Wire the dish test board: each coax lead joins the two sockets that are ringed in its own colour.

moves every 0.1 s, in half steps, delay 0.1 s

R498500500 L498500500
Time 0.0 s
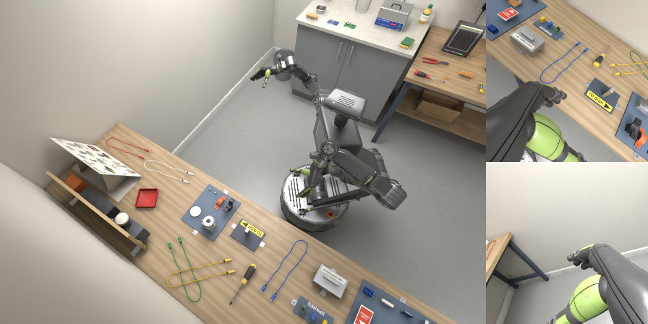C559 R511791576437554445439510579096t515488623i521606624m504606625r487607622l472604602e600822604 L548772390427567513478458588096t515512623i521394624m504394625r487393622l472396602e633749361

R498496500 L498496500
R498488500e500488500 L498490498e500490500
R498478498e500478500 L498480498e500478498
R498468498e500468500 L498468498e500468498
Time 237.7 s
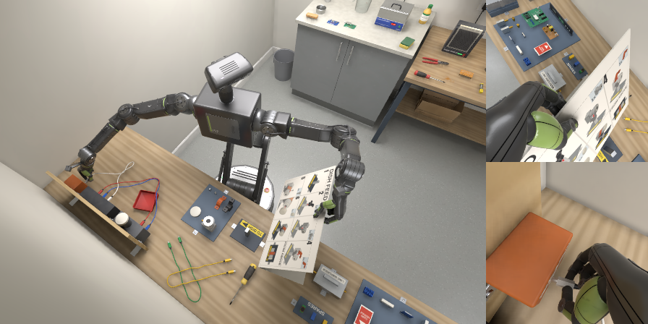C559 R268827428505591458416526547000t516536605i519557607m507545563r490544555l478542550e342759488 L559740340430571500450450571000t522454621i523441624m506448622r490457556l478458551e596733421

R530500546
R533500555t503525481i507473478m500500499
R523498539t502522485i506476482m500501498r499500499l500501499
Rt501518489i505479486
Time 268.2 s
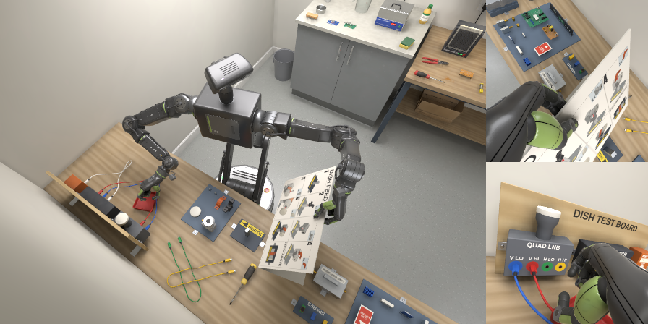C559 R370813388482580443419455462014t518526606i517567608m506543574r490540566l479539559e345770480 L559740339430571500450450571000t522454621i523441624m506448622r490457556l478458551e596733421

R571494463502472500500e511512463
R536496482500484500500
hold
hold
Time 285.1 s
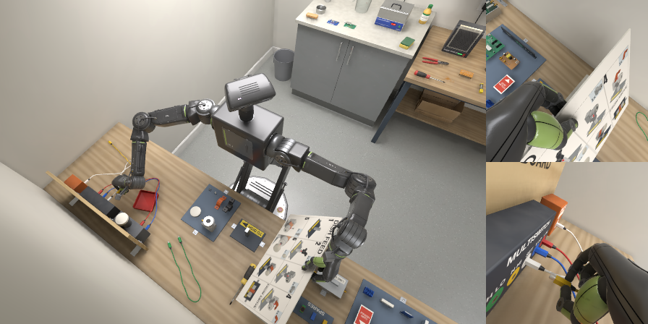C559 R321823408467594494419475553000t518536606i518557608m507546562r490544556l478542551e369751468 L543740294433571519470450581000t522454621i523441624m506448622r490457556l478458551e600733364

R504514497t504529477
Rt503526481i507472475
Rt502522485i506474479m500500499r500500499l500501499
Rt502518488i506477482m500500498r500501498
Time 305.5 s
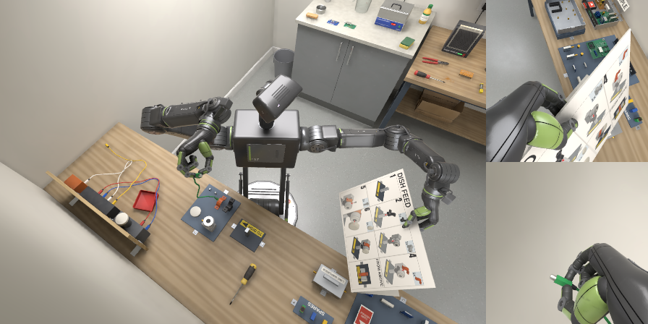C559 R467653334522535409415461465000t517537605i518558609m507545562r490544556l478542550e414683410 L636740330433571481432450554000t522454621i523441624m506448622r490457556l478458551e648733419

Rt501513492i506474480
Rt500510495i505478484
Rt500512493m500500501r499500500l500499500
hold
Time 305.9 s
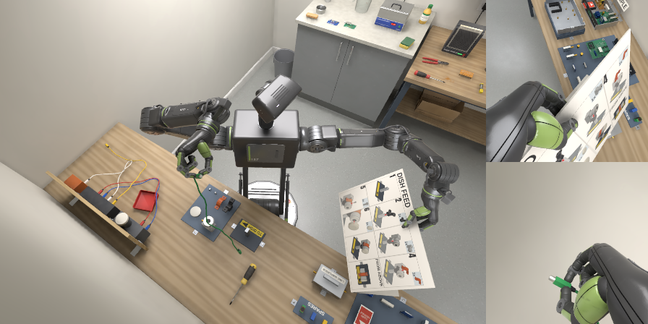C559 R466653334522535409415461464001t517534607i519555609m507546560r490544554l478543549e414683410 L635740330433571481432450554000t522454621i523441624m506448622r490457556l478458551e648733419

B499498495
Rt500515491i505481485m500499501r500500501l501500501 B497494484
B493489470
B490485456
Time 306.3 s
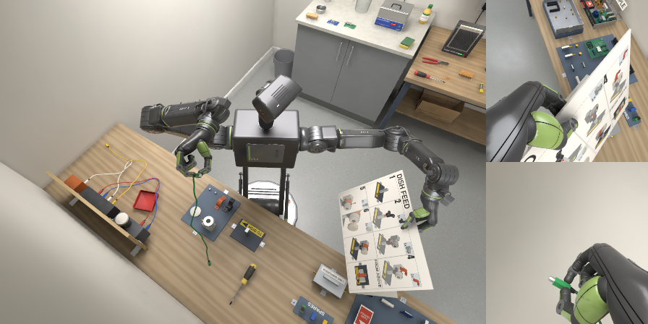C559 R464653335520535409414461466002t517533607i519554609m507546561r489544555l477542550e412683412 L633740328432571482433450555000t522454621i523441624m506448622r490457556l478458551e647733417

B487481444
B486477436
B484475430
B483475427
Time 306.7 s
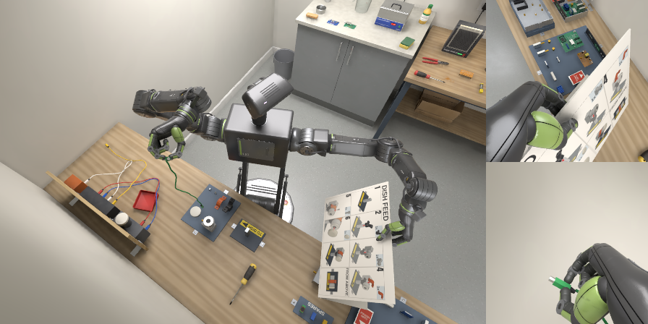C559 R440653351506535407410461480001t517533607i519554609m507545562r490544555l478542550e401684435 L605740317430571493443450565000t522454621i523441624m506448622r490457556l478458551e634733402

B483475427
B484476430
B486478436
B488481445
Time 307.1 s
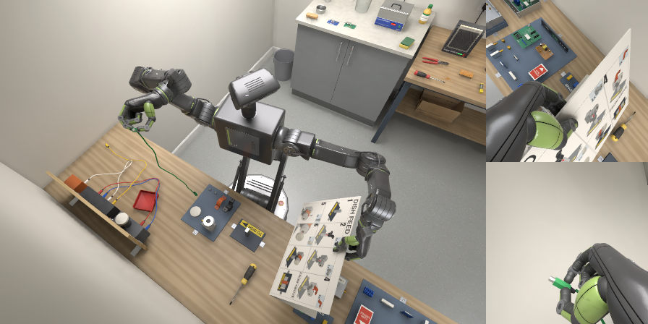C559 R413653378486535407408461500001t517533607i519554609m507545562r490544555l478542550e393683468 L567740309431571508458450576000t522454621i523441624m506448622r490457556l478458551e613733386

B490485456
B493489469
B497494484
hold
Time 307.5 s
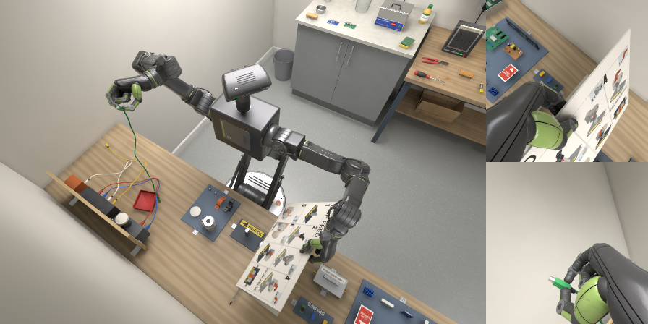C559 R398653398473535410409461512001t517533607i519554609m507545562r490544555l478542550e392683490 L541740308432572518469450581000t522454621i523441624m506448622r490457556l478458551e598733378

hold
hold
hold
hold
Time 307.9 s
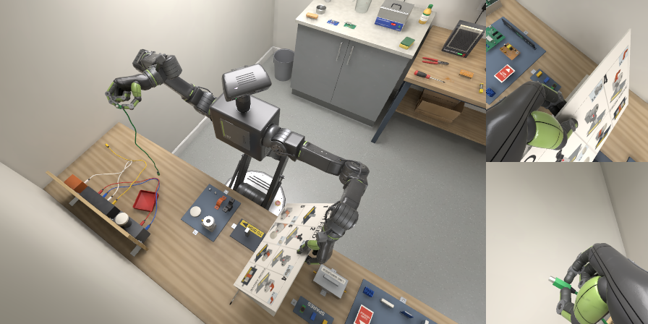C559 R398653398472535411409461513001t517533607i519554609m507545562r490544555l478542550e391683491 L541740307432571518470450581000t522454621i523441624m506448622r490457556l478458551e597733377

hold
R499498506
hold
L502498500
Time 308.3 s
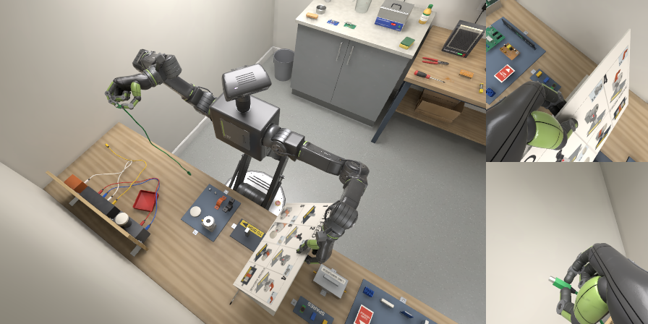C559 R398653399472535411409461513001t517533607i519554609m507545562r490544555l478542550e391683491 L540740308432571518470450581000t522454621i523441624m506448622r490457556l478458551e597733377

hold
hold
hold
hold
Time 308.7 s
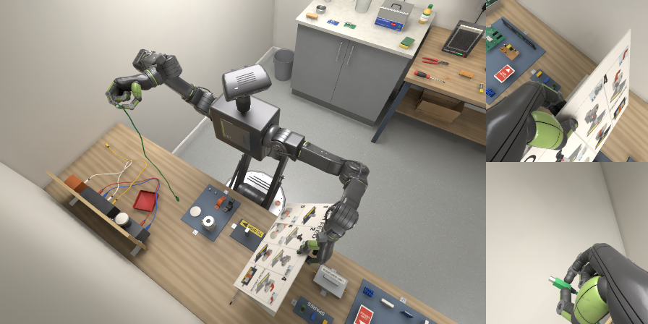C559 R398653398472535411409461513001t517533607i519554609m507545562r490544555l478542550e392683491 L540740308432571518470450581000t522454621i523441624m506448622r490457556l478458551e597733377

hold
hold
hold
hold
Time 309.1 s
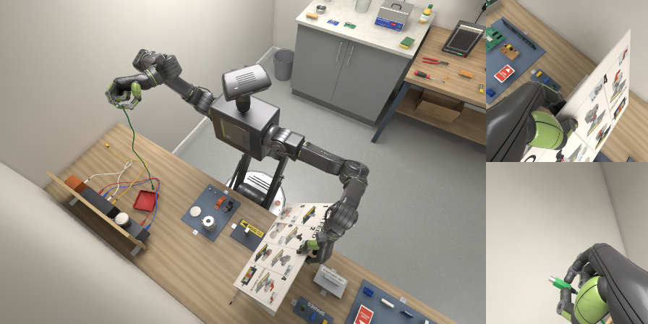C559 R398653398472535411409461513001t517533607i519554609m507545562r490544555l478542550e391683491 L540740308432571518470450581000t522454621i523441624m506448622r490457556l478458551e597733377

hold
hold
hold
hold
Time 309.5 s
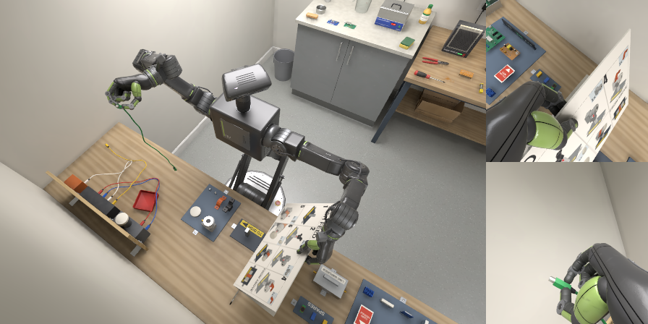C559 R398653398472535411409461513001t517533607i519554609m507545562r490544555l478542550e391683491 L540740308432571518470450581000t522454621i523441624m506448622r490457556l478458551e597733377

hold
hold
hold
hold
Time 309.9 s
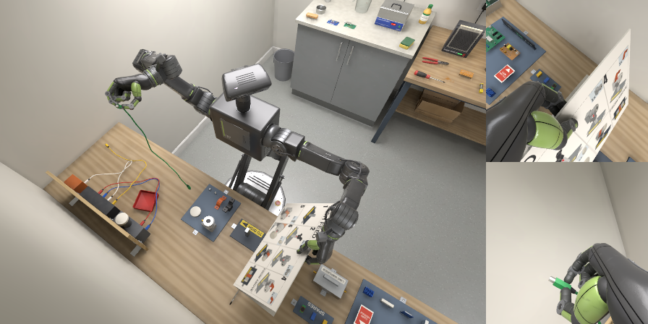C559 R398653398472535411409461513001t517533607i519554609m507545562r490544555l478542550e391683491 L540740308432571518470450581000t522454621i523441624m506448622r490457556l478458551e597733377

hold
hold
hold
hold
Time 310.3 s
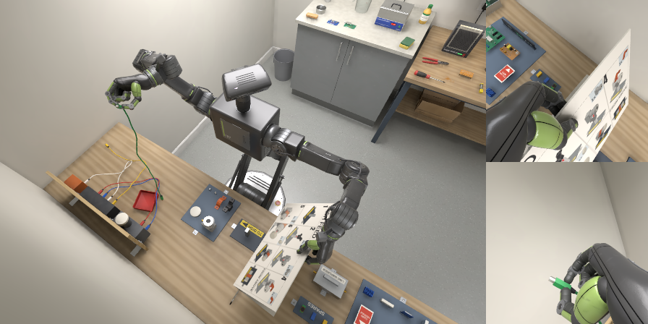C559 R398653398472535411409461513001t517533607i519554609m507545562r490544555l478542550e391683491 L540740308432571518470450581000t522454621i523441624m506448622r490457556l478458551e597733377

hold
hold
hold
hold
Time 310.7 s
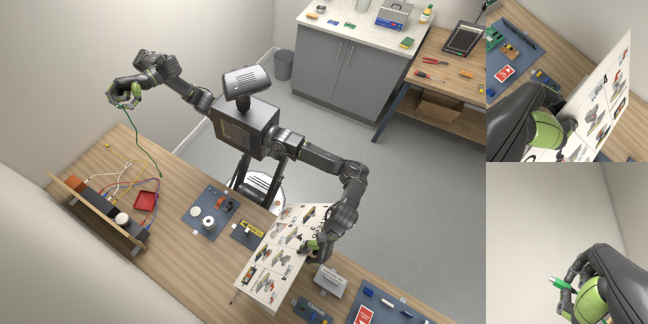C559 R398653398472535411409461513001t517533607i519554609m507545562r490544555l478542550e391683491 L540740308432571518470450581000t522454621i523441624m506448622r490457556l478458551e597733377

hold
hold
hold
hold
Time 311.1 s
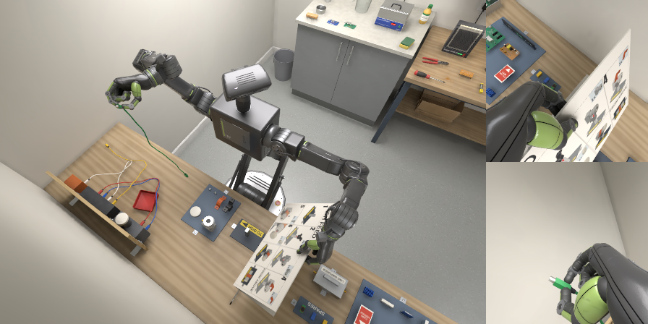C559 R398653398472535411409461513001t517533607i519554609m507545562r490544555l478542550e391683491 L540740308432571518470450581000t522454621i523441624m506448622r490457556l478458551e597733377

hold
hold
hold
hold
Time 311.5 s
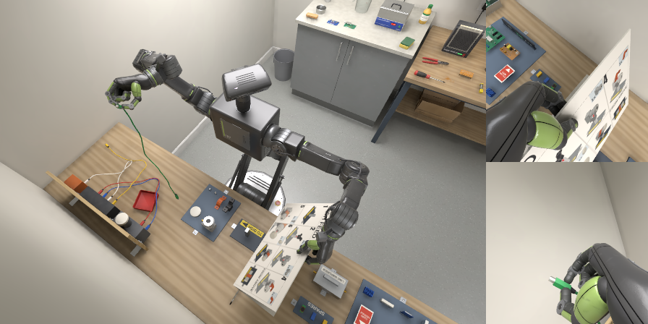C559 R398653398472535411409461513001t517533607i519554609m507545562r490544555l478542550e391683491 L540740308432571518470450581000t522454621i523441624m506448622r490457556l478458551e597733377

hold
hold
hold
hold
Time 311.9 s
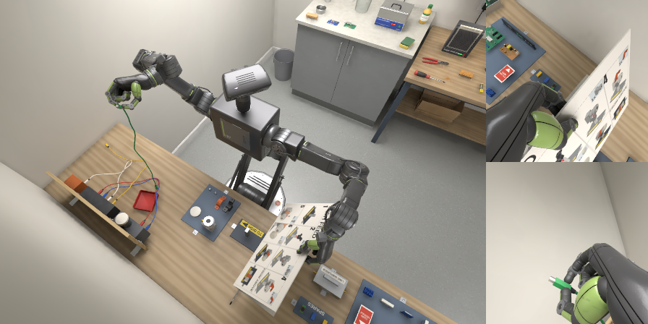C559 R398653398472535411409461513001t517533607i519554609m507545562r490544555l478542550e391683491 L540740308432571518470450581000t522454621i523441624m506448622r490457556l478458551e597733377

hold
hold
hold
hold
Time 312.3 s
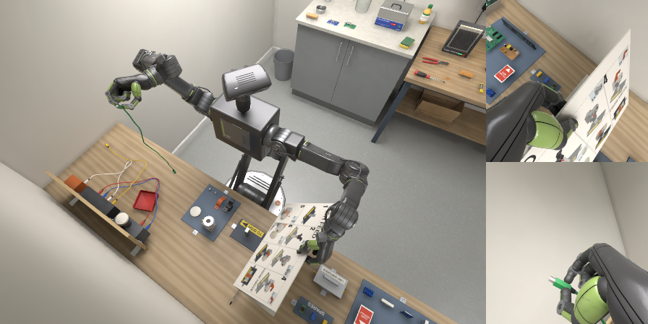C559 R398653398472535411409461513001t517533607i519554609m507545562r490544555l478542550e391683491 L540740308432571518470450581000t522454621i523441624m506448622r490457556l478458551e597733377

hold
hold
hold
hold
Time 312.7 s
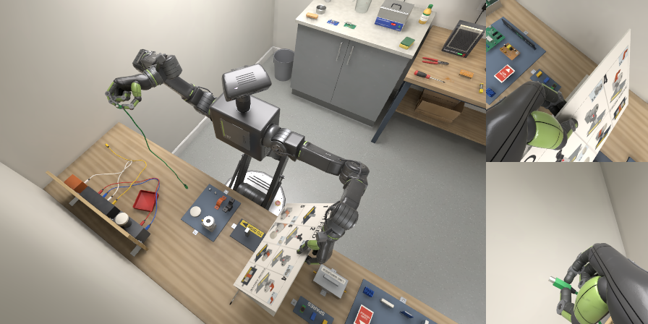C559 R398653398472535411409461513001t517533607i519554609m507545562r490544555l478542550e391683491 L540740308432571518470450581000t522454621i523441624m506448622r490457556l478458551e597733377

hold
hold
hold
hold
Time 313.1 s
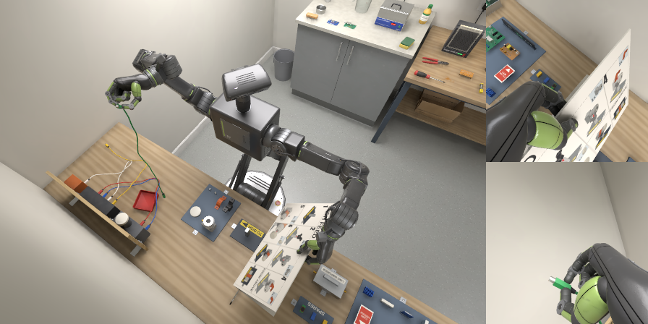C559 R398653398472535411409461513001t517533607i519554609m507545562r490544555l478542550e391683491 L540740308432571518470450581000t522454621i523441624m506448622r490457556l478458551e597733377

hold
hold
hold
hold
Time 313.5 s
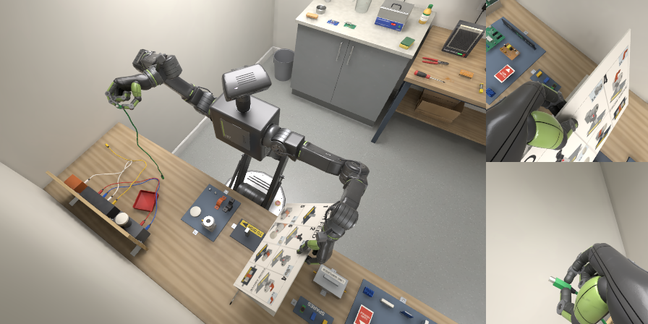C559 R398653398472535411409461513001t517533607i519554609m507545562r490544555l478542550e391683491 L540740308432571518470450581000t522454621i523441624m506448622r490457556l478458551e597733377

hold
hold
hold
hold
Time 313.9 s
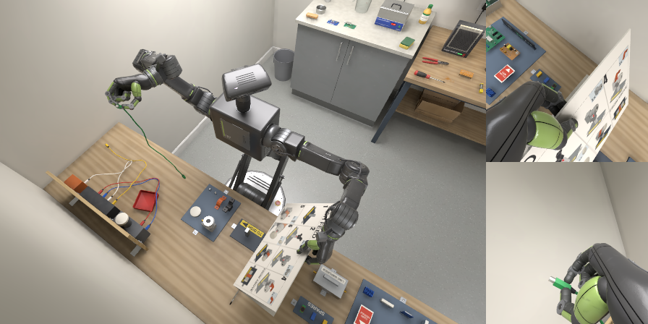C559 R398653398472535411409461513001t517533607i519554609m507545562r490544555l478542550e391683491 L540740308432571518470450581000t522454621i523441624m506448622r490457556l478458551e597733377

hold
hold
hold
hold
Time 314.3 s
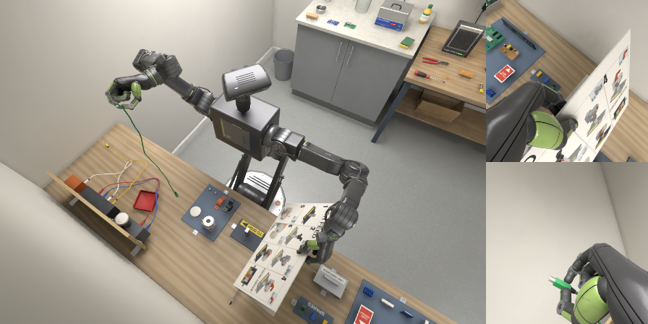C559 R398653398472535411409461513001t517533607i519554609m507545562r490544555l478542550e391683491 L540740308432571518470450581000t522454621i523441624m506448622r490457556l478458551e597733377

R497530510502504498500
R494564513506506497500
R490586517511508495500e483516508
R490596517511510493500t502518488i505479482m500500501e485516508
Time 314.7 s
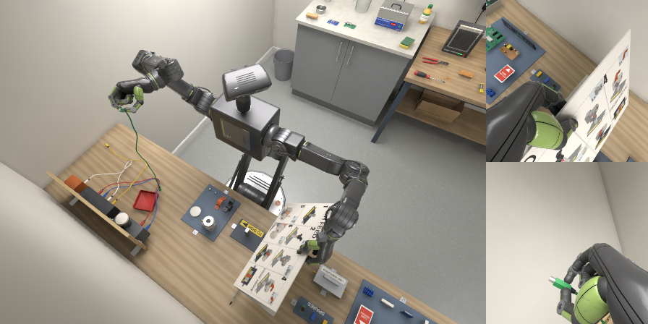C559 R398660399471537412409462514001t517533607i519554609m507545562r490544555l478542550e390685491 L540740308432571518470450581000t522454621i523441624m506448622r490457556l478458551e597733377

R490602519511512493500t502522486i506476479e485516504
R487602521513512494500t503524483i507474476e482518502
R474604527513512492500t504527480i507472473e477526505
R458606533515514490500t505530477i508471469e472534513
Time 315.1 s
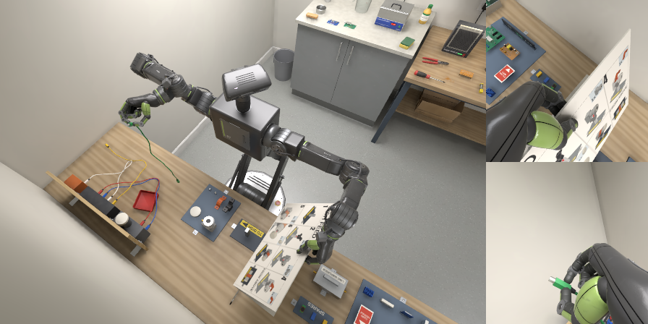C559 R395682403465546418408465519001t516533607i519554609m507545563r490544555l478542550e386689493 L540740308432571518470450581000t522454621i523441624m506448622r490457556l478458551e597733377

R445608539518516488500t505531475i508470467e469542520
R436608542518516488500e467550522
R434608542518516488500t505529476e467556524
R434608540518516488500e471556525
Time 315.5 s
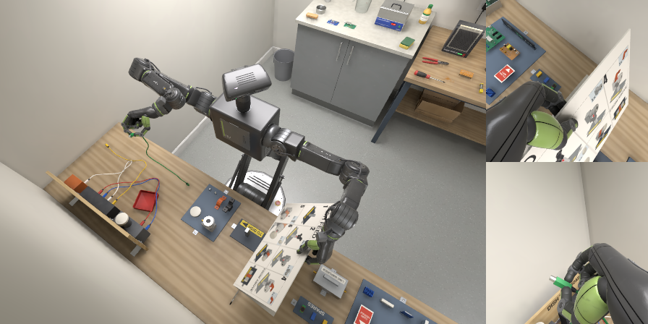C559 R384706410461557428408469525000t517535607i519556608m507545563r490544555l478542550e379698497 L540740308432571518470450581000t522454621i523441624m506448622r490457556l478458551e597733377

R433608534518516488500t504527479i508468469e473556523
R434610530516516486500e477556519
R432610526516514486500t504528478i508468468e481556520
R431610523516514486500t505528478e484554518
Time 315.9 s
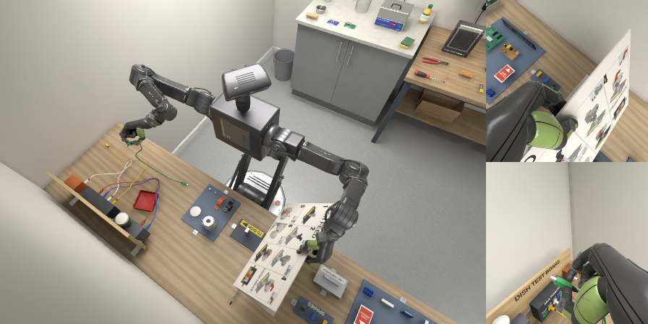C559 R369731417459569441409474533000t517536606i519557608m507545563r490544555l478542550e373711503 L540740308432571518470450581000t522454621i523441624m506448622r490457556l478458551e597733377

R431612520516516486500t505526479i508468469e483552510
R434612514516514488500t505526480e486544500
R437616504516514486500t505528478i509468467e488530486
R442616493516516486500e486520464
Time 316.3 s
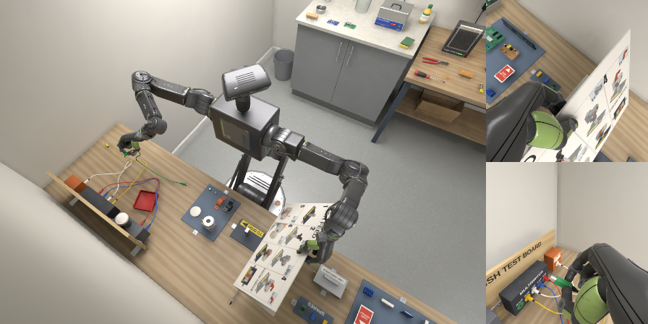C559 R354756421461580454410479539000t517536606i519557608m507545563r490544555l478542550e369722505 L540740308432571518470450581000t522454621i523441624m506448622r490457556l478458551e597733377

R448616479516514486500e487516440
R454616468514514486500e485528430
R457616460514514484500e489532414
R459616457514514484500e491548414
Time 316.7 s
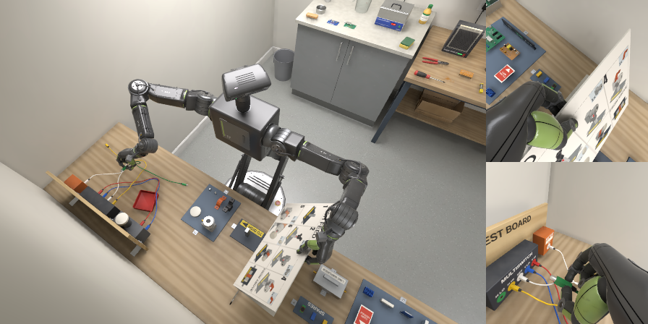C559 R342783417466589468413484547000t517536606i518557608m507545563r490544555l478542550e366727494 L540740308432571518470450581000t522454621i523441624m506448622r490457556l478458551e597733377

R465612459512512485500e496554417
R471604462510510487500e504546420
R477596461509508489500e510544421
R482584464507506491500e513544429
